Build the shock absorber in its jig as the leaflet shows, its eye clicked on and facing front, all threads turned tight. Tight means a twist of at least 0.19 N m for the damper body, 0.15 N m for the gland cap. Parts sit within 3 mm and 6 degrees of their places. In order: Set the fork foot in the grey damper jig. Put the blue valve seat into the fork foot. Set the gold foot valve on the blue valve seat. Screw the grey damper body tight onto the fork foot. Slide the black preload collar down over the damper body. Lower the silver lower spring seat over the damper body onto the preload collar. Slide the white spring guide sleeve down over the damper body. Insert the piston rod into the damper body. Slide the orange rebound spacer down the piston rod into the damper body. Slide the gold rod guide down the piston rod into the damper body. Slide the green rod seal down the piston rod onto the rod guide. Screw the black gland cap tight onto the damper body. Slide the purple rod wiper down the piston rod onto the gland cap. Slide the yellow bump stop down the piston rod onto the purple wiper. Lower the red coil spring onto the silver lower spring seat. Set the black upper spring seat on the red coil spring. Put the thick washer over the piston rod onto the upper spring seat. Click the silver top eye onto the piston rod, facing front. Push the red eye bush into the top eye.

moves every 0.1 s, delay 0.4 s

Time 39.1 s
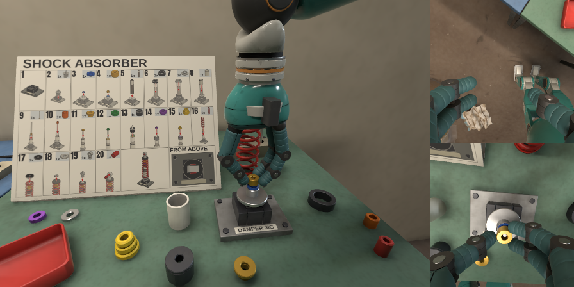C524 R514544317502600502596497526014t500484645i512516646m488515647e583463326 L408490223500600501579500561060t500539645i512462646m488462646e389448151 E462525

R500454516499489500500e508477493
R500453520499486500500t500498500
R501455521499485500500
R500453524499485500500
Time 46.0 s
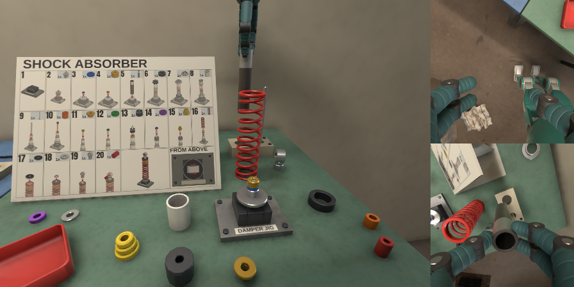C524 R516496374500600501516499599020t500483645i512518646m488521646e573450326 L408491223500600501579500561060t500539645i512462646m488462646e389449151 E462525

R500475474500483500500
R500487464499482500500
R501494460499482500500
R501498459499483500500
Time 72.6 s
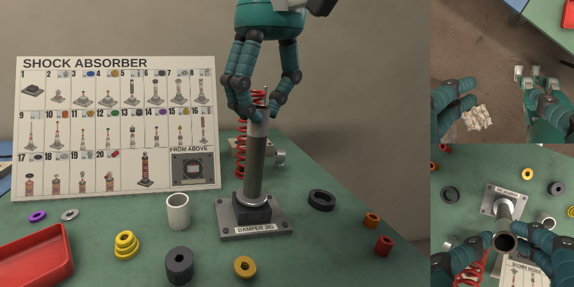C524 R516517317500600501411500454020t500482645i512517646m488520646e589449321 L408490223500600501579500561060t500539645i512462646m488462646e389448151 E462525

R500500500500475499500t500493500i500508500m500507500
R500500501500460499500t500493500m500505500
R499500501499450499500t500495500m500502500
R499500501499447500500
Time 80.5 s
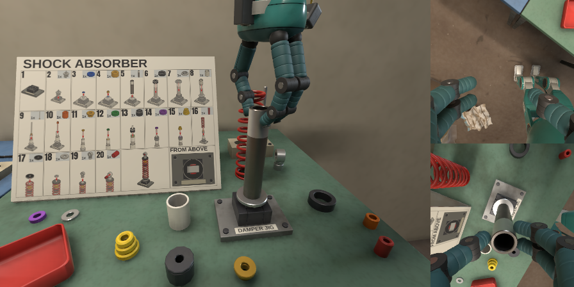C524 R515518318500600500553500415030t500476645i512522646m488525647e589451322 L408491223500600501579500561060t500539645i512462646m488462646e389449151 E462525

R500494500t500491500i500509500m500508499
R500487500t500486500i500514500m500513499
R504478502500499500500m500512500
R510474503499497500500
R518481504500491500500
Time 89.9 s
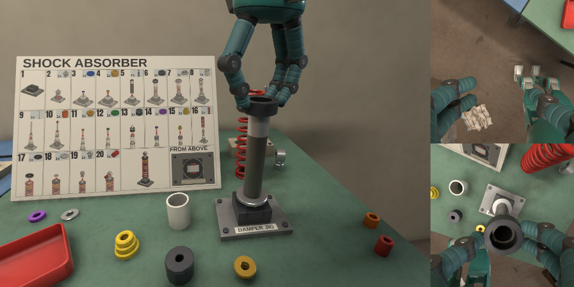C524 R515513317500600502585499553040t500471645i512529647m488529646e589450321 L408490223500600501579500561060t500539645i512462646m488462646e389448151 E462525

R500520499t500507499i500494499m500495499
R500524500
R501526500t500506498i500495499m500495499
R501526499
R500525499m500496499
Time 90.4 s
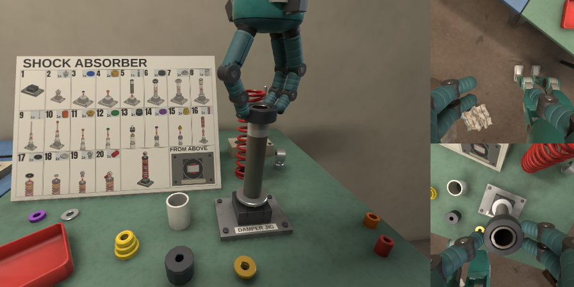C524 R515517317500600502585499553041t500471645i512529647m488529646e589451322 L408490223500600501579500561060t500539645i512462646m488462646e389448151 E462525

R500525500t500506499
R500523500
R500516500
R500510499e498501501
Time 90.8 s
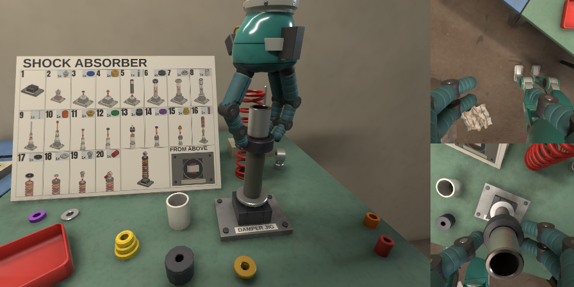C524 R515526317500600502585499553042t500471646i512529647m488529646e588456323 L408490223500600501579500561060t500539645i512462646m488462646e389448151 E462525

hold
hold
R500500500
hold
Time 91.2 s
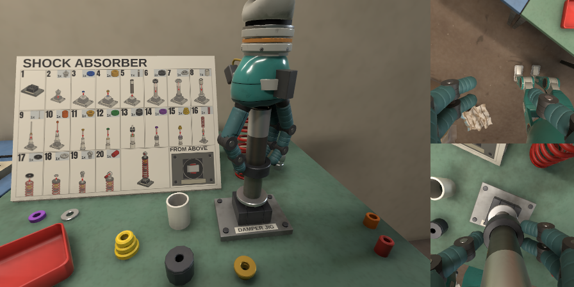C524 R515537317500600502585499553042t500470646i512529647m488529646e586460324 L408490223500600501579500561060t500539645i512462646m488462646e389448151 E462525

Rt500505499i500496499
Rt500498501i500503501m500503501
Rt500481505i500516503m500518504
Rt500467503i500533503m500529503
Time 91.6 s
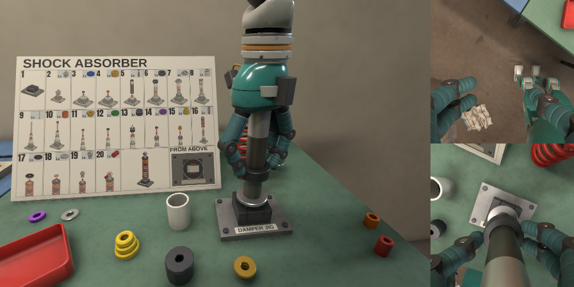C524 R515539317500600502585499553042t500470646i512529647m488529646e586460325 L408490223500600501579500561060t500539645i512462646m488462646e389448151 E462525

Rt500460499i500539499m500539499
Rt500472496i500527497
Rt500485496i500516496m500517496
hold
Rt500497499
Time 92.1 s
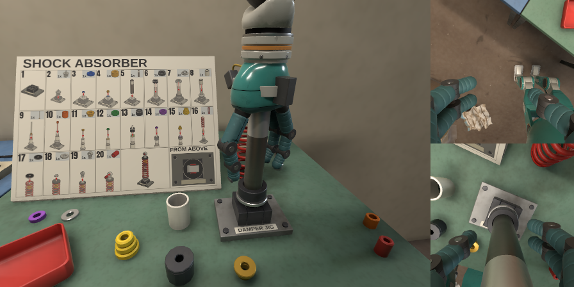C524 R515539317500600502585499553073t500454650i512544650m488545650e586460325 L408490223500600501579500561060t500539645i512462646m488462646e389448151 E462525

R500499500t500503499i500497499m500496499
R500493500t500511500i500489500m500488500
R500485500i500489500m500488500
R500472500t500510499i500489500m500488500
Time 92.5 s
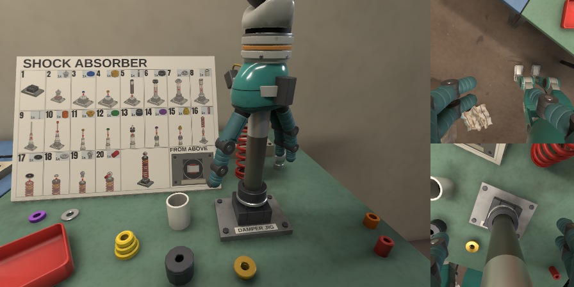C524 R515539317500600502585499553126t500426646i512573647m488573647e586460325 L408490223500600501579500561060t500539645i512462646m488462646e389448151 E462525

R500460500t500507499i500489499m500488500
R500451501t500506500i500489500m500488500
R500449501t500506500i500489500m500488500
R501458505500504500500t500507500i500488497m500488495
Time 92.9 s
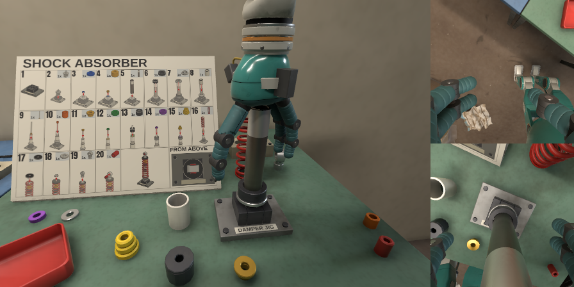C524 R515536317500600502585499553116t500433646i512566647m488565647e587459324 L408490223500600500579500561060t500539645i512462646m488462646e389448151 E462525

R502471508500508500500t500508500i500488494m500488491
R503483509500513500500t500508500i500487488m500487485
R503490508499517500500t500509498i500491489m500496493
R502493508499519501500t500509494i500496493m500496493e504495497
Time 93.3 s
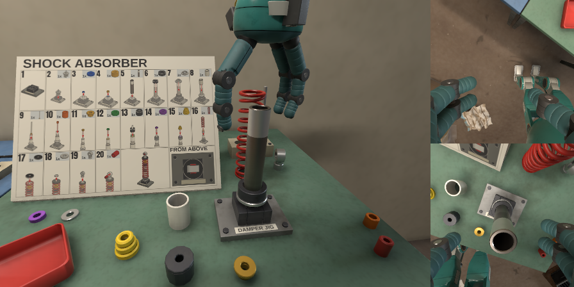C524 R515515317500600502585499553091t500443646i512551647m488549647e589451322 L408490223500600501579500561060t500539645i512462646m488462646e389448151 E462525

R502494509500519501500t500510491i500497495e503495497
R503495510500519500500t500510488e503497498
R504496510500519500500t500505494
R504495510500518501500t500503495i500500499
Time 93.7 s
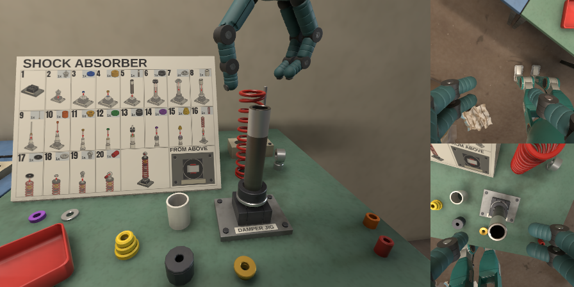C524 R516507320500600502592499540067t500451646i512536638m488534635e591448320 L408490223500600500579500561060t500539645i512462646m488462646e389448151 E462525

R503494511500518501500t500502496
R503495511500518501500t500502500i500499499m500499499
R503495510500519501500t500502502i500497499m500497499
R503495510500519501500t500500499i500501500m500501500
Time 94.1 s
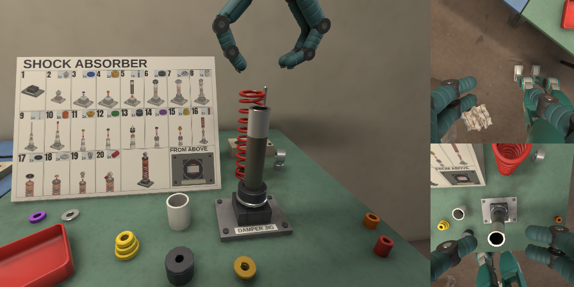C524 R517504324499600502600500508050t500465634i512532631m488532631e592447319 L408491223500600501579500561060t500539645i512462646m488462646e389449151 E462525

R503495511500518501500t500500498i500501500
R504495510500518500500m500502501
R504495510499519500500t500500498
R503495510499519501500t500500499
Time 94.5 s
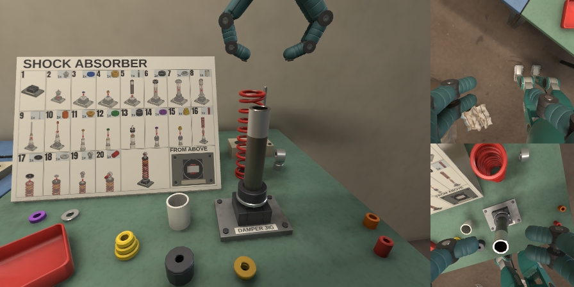C524 R519502329498600502598502480047t500467633i512531630m488531630e593446318 L408491223500600501579500561060t500539645i512462646m488462646e389449151 E462525

R503495511500518501500
R503495511500518501500
R503495511500519501500
R504495510500519500500
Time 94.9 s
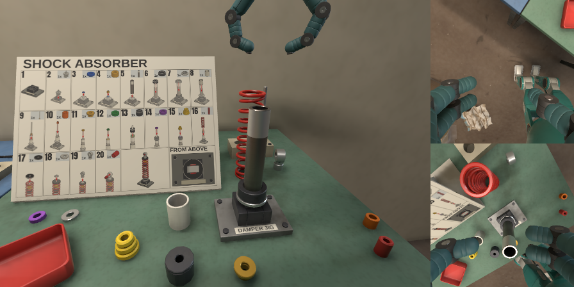C524 R520500334498600501589502454048t500467630i512532630m488532631e594446318 L408491223500600501579500561060t500539645i512462646m488462646e389449151 E462525

R504495510500518500500e500496499
R503495510500518501500e501495498
R503495511500518501500
R504495511500518500500
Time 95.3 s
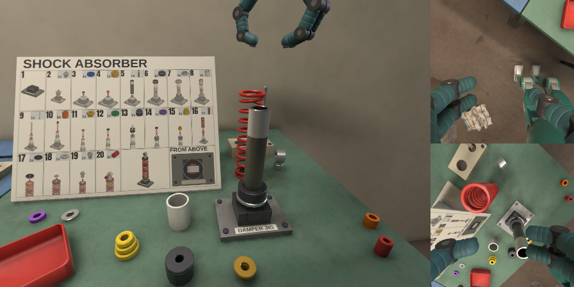C524 R521497338497600501572503431048t500467630i512532630m488532631e595446317 L408491223500600501579500561060t500539645i512462646m488462646e389449151 E462525

R504496510500519500500
R503495510500519501500
R503495510500518501500
R503495510500518501500
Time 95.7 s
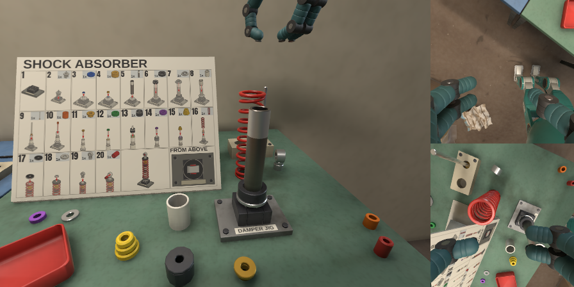C524 R523495343496600502550503413048t500467630i512532630m488532631e595445317 L408491223500600501579500561060t500539645i512462646m488462646e389449151 E462525

R503495511500519501500
R503495511500519501500
R503495510500518500500
R503495510500518500500
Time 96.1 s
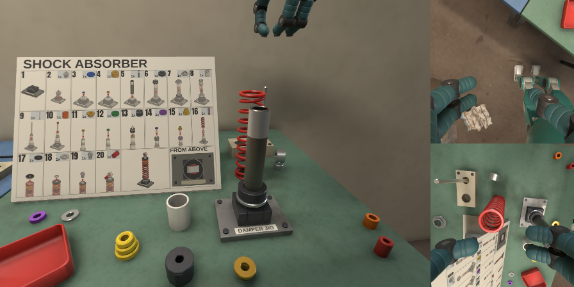C524 R524493347496600502523503403048t500467630i512532630m488532631e594445317 L408491223500600501579500561060t500539645i512462646m488462646e389449151 E462525

R503495510500518501500
R503496508500514501500
R502497505500510500500
R501498503500505500500
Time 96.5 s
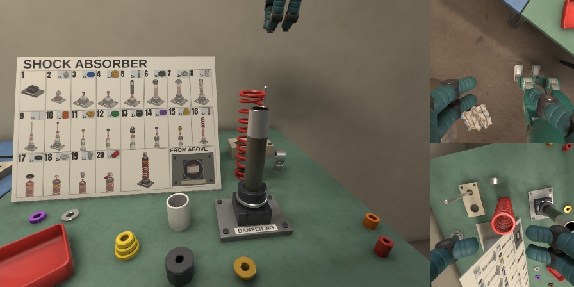C524 R526491352496600503495503400048t500467630i512532630m488532631e594444317 L408491223500600501579500561060t500539645i512462646m488462646e389449151 E462525

hold
hold
hold
B503498503
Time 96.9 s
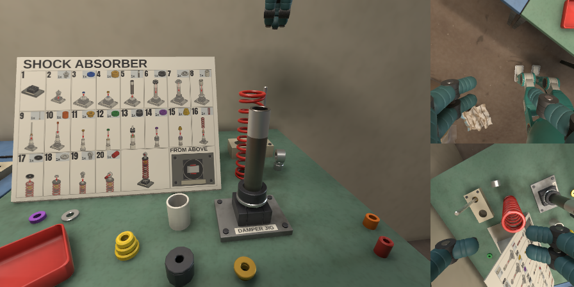C524 R527489355496600503474502404048t500467630i512532630m488532631e593444318 L408491223500600501579500561060t500539645i512462646m488462646e389449151 E462525

B510492513
B521485526
R500503504 B532478538
B539473546
B542471550
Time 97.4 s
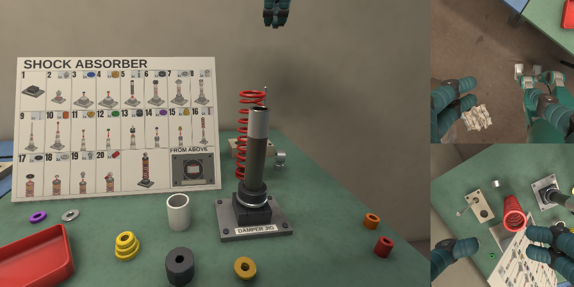C524 R527489356496600504472502404048t500467630i512532630m488532631e593444318 L408491223500600501579500561060t500539645i512462646m488462646e389449152 E462525

B541473549
B536476544
B527481534
B517488522
